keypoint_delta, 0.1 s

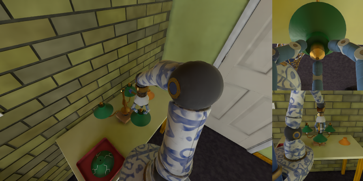R 32 578 415, 0 100 0, 94 0 33, 40, tips 0 -28 147, 24 14 146, -24 14 147. Base. Camera 813, 0 70 72, 100 0 0

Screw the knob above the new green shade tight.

R501499500511500473487501528t500500500i500500499m500500500 B500500500
